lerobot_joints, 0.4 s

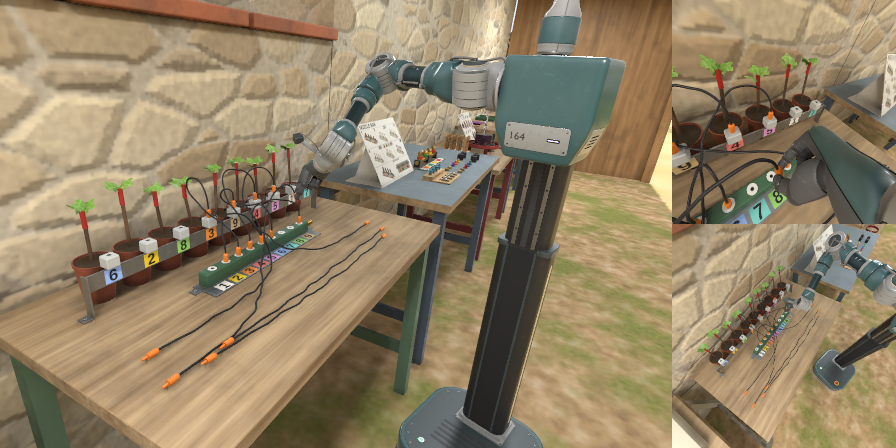R joints 75 105 -115 116 -146 79 -10, 248 -599 169, 33 -27 -90, -63 -78 0, 1, tips 15 36 124, 16 59 125, 7 45 63, -10 43 56, -22 42 51. Torso joints 824. Base. Camera 1054 316 558, -68 -63 -37, -69 72 6
{"j1.pos": 75.2, "j2.pos": 105.3, "j3.pos": -114.7, "j4.pos": 115.9, "j5.pos": -145.8, "j6.pos": 78.5, "j7.pos": -10.5, "grip.pos": 1, "thumb_x.pos": 15.0, "thumb_y.pos": 35.8, "thumb_z.pos": 123.6, "index_x.pos": 16.2, "index_y.pos": 59.2, "index_z.pos": 125.1, "middle_x.pos": 6.6, "middle_y.pos": 44.6, "middle_z.pos": 63.4, "ring_x.pos": -10.5, "ring_y.pos": 43.3, "ring_z.pos": 55.8, "little_x.pos": -22.0, "little_y.pos": 41.6, "little_z.pos": 51.1, "t1.pos": 824.0, "forward.pos": 0.0, "left.pos": 0.0, "turn_left.pos": 0.0}

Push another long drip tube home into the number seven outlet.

{"j1.pos": 72.7, "j2.pos": 90.9, "j3.pos": -121.1, "j4.pos": 105.2, "j5.pos": -149.2, "j6.pos": 80.4, "j7.pos": 16.2, "grip.pos": 0, "thumb_x.pos": 16.0, "thumb_y.pos": 42.2, "thumb_z.pos": 121.7, "index_x.pos": 17.0, "index_y.pos": 52.8, "index_z.pos": 123.1, "middle_x.pos": 6.5, "middle_y.pos": 44.7, "middle_z.pos": 63.6, "ring_x.pos": -10.7, "ring_y.pos": 43.5, "ring_z.pos": 55.4, "little_x.pos": -21.4, "little_y.pos": 41.3, "little_z.pos": 51.5, "t1.pos": 823.8, "forward.pos": 0.0, "left.pos": 0.0, "turn_left.pos": 0.0}
